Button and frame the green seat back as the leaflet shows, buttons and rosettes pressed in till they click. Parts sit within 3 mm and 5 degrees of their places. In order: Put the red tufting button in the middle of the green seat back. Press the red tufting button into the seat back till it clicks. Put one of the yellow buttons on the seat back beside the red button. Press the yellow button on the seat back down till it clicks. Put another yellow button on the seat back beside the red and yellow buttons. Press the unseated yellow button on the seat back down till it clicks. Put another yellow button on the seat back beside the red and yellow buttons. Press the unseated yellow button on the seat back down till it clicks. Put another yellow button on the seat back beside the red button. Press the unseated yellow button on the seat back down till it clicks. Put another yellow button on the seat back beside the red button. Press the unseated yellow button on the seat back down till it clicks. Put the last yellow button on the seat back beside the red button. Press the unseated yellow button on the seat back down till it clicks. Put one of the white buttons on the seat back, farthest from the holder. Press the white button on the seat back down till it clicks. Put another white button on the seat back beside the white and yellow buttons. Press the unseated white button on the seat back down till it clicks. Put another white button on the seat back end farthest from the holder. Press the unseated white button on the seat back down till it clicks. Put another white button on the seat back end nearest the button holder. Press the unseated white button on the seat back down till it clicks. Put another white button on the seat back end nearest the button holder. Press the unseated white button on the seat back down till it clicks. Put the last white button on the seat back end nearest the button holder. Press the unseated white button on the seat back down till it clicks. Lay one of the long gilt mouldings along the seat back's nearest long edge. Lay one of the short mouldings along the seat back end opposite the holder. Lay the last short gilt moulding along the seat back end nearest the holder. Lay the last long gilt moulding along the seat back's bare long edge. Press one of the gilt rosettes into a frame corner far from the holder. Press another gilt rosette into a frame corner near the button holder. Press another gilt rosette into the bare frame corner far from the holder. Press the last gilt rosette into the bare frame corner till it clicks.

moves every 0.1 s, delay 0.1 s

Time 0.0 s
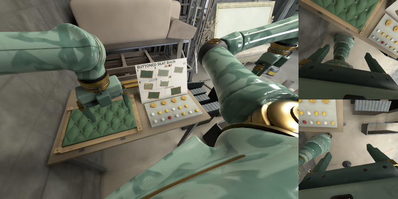C548 R626573349500600501586500552110e557538339 L466574300500600500586500551110e406511261 E469548

hold
B501498497
B503493488
R501500500 B506487475
B509481463
B512474452
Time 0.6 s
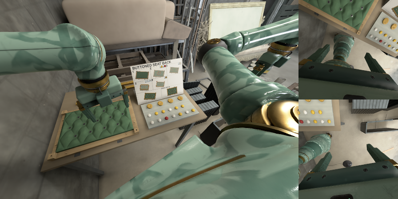C548 R626572349500600501586499552110e556538340 L467574300500600500586500551110e406511259 E469548

B514468443
B516465436
B516462430
B517459425
B518458424
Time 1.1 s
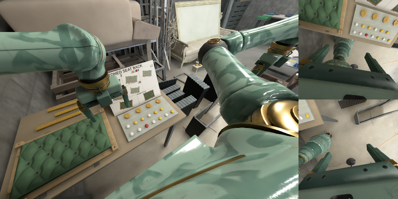C548 R626572349500600501586499552110e553538339 L467574300500600500586500551110e404511256 E469548

L502499499 B517459425
B516460427
B516463432
B515466438
B513471447
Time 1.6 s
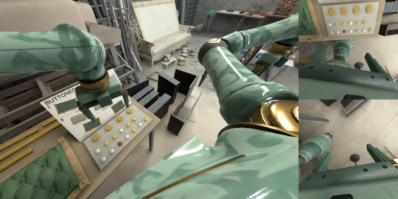C548 R626573349500600501586500552110e553537339 L466574300500600499586500551110e404511256 E469548

B511476456
B508482466
B505489478
B503495491
hold
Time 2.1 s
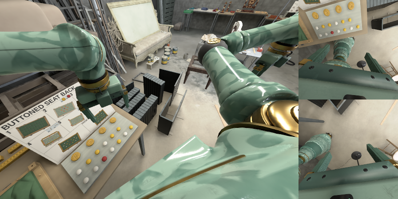C548 R625573349500600501586500552110e557537339 L466574300500600499586501551110e406511260 E469548

hold
hold
hold
E501500
E513501
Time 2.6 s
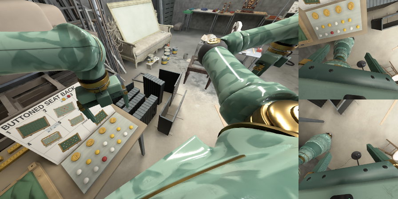C548 R626573349500600501586500552110e557538339 L466574300500600500586500551110e406511260 E469548

E537503
E569506
E601508
E627510
E644511
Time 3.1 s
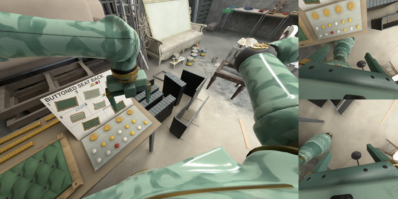C550 R656572305500600501597500523110e588537317 L490573307500600500598500522110e420510288 E487550

E651512
E646512
E632511
E607509
E575506
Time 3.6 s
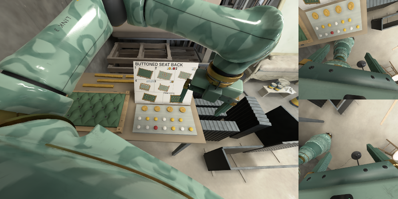C553 R664571175501600500585500448110e624536231 L547572293500600500585500447110e484509328 E531553

hold
hold
hold
hold
hold
hold
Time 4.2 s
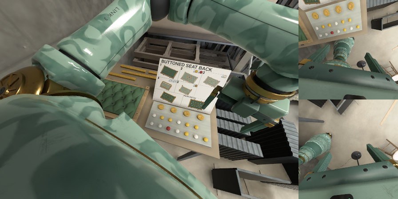C554 R650571144501600500573500432110e622535207 L559572283500600500573500431110e504509330 E543554

hold
R497502496497498503500 L495510503500501500494
R495506492495496506500 L490521506500503500483
R493509489492494509500 L485533509500505500500
R492511485489493511500 L482540511500506500489
R491512484488492512500 L480544513500506500500
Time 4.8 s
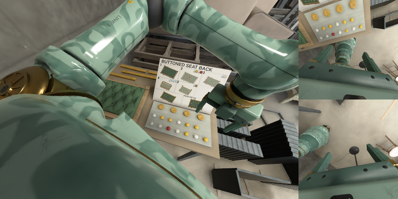C554 R648574140490599490578502437110e622539206 L554583286500600500569500428082e502514334 E543554

R491511484488492512500 L479545513500507500489e485535516
R492509483488492512500 L479546513500507500500e483538515
R493507482488491512500 L479546513500507500489e483537512
R494505483489491512500 L480546512500506500500e482535510
R495503483488492512500 L480545513501506500489e480534508
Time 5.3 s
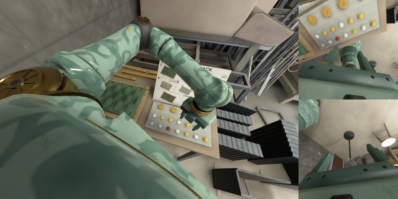C554 R644579131472590466586508450110e620552205 L543608293500600499559500419060e494533342 E543554

R495501483488492512500 L479545513501507500500
R496499483488492512500 L479545512500507500491
R498498483488492512500 L481545512500506500500
R499497484488491512500 L484543510500505499500
R500496485488491512500 L490535506
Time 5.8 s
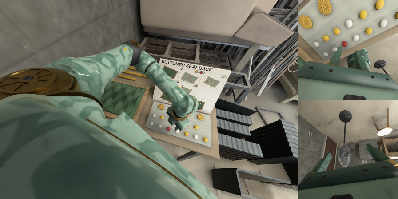C554 R642580121460571442590519460110e617563202 L533634300500600500549500413040e482552345 E543554

R502495486488491511500 L496524502
R504494487488491511500 L500512500
R505493489488492512500
R506493490488492512500
R507492490489491512500
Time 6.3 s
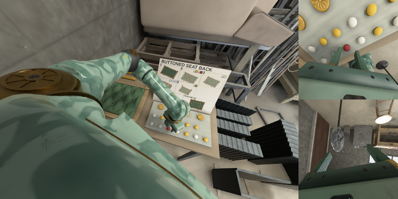C554 R644577114458543420590533470110e612574198 L531643301500600500548500412040e479559344 E543554

R508492491489491512500
R509492493488491512500
R510492495488491512500
R511493497488491512500
R512493498489491512500
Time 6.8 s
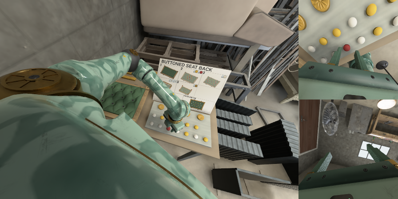C554 R649573110465518408586546476110e608581195 L531643301500600500548500412040e479559344 E543554

R513494500489491513500
R515495502489491513500
R516495503488491512500
R516496504489491512500
R516497505489491512500
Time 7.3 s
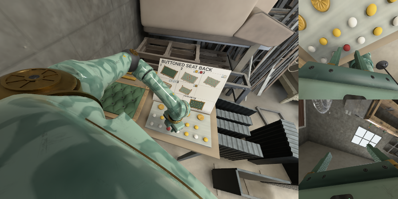C554 R657570111480491402576561478110e602587191 L531643301500600500548500412040e479559344 E543554

R516498506489491512500
R517500508489491513500
R517503510489491513500
R516505512489491513500
R516507513489491513500
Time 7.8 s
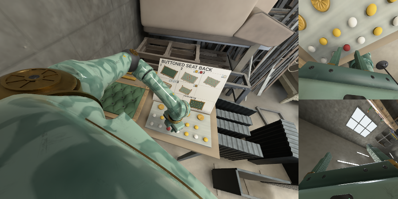C554 R666571115501468405564573476110e597593187 L531643301500600500548500412040e479559344 E543554

R517509514489491513500
R517511515489491513500
R516511516490491512500
R515513517490491513500
R514515517489491513500
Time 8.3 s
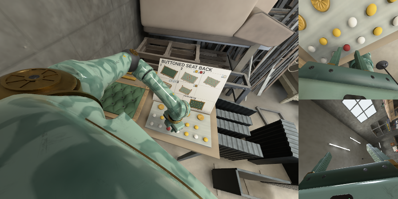C554 R675576124526453416549582470110e590597183 L531643301500600500548500412040e479559344 E543554

R512517517489491513500
R511520517490491513500
R509523518490491514500
R507525518490492514500
R506527519490492513500
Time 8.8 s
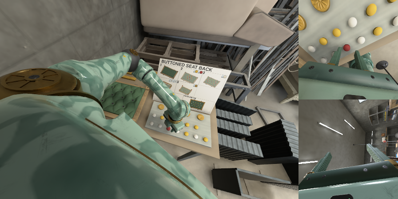C554 R681588133552448432533586460110e583601179 L531643301500600500548500412040e479559344 E543554

R505529519490491513500
R504531519490491514500
R502531519490491514500
R500533518490491513500
R497534517490491513500
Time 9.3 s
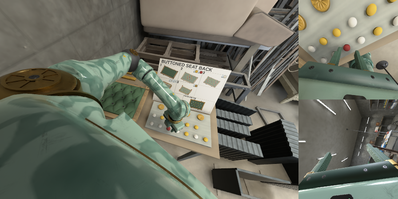C554 R683604144574453452519583448110e576604174 L531643301500600500548500412040e479559344 E543554

R495535517490491514500
R492536516490492514500
R489538514490492514500
R486539513491491514500
R483541512491491514500
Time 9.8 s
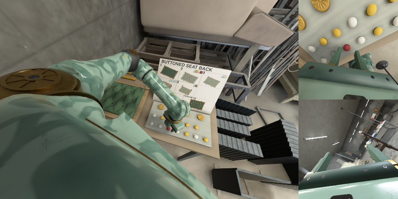C554 R679625153591468473507576435110e567606169 L531643301500600500548500412040e479559344 E543554

R481542511490492514500
R480543511490492514500
R478543511491491514500
R476542509491491514500
R473541507491492514500
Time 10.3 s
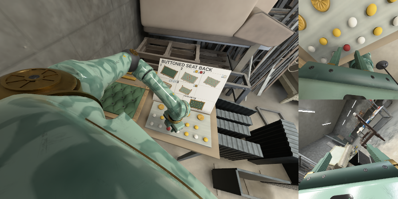C554 R668648159599491493501564423110e559606163 L531643301500600500548500412040e479559344 E543554

R470540505490491514500
R467539503490491514500
R464539501491491515500
R461538499492491515500
R457536497491491514500
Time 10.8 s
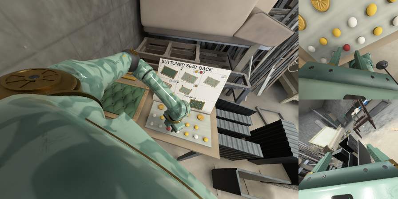C554 R650670161598518509499549413110e551605157 L531643301500600500548500412040e479559344 E543554

R455535495491492514500
R454535494492492514500
R454534494492492514500
R454533493491492514500
R453533492491491514500
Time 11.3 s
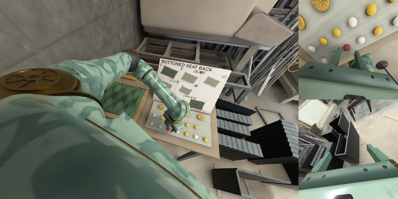C554 R625689158588545518502534406110e542601151 L531643301500600500548500412040e479559344 E543554

R454533492492491514500
R459530493493493512500
R474519496495496508500
hold
hold
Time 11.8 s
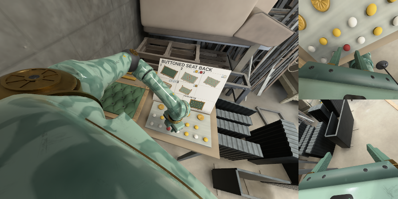C554 R605703155574563521508523403110e540600149 L531643301500600500548500412040e479559344 E543554

hold
hold
hold
R491506499499498502500
R483511498497497505500
R487508499
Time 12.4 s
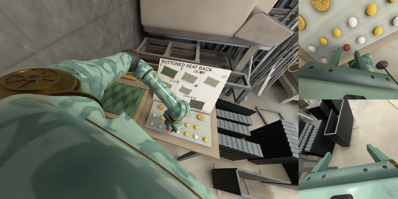C554 R603705155572565522509523403110e540600149 L531643301500600500548500412040e479559344 E543554

hold
hold
hold
L498509501
L496517503
L497517503
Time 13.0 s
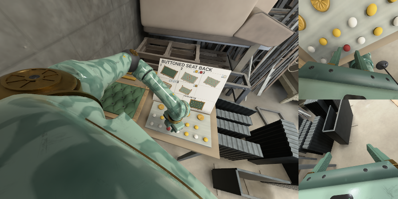C554 R601706155571567522509521403110e540600150 L531644301500600500548500412040e479560343 E543554

L499514501
L500508500
hold
hold
L500500500500499500460
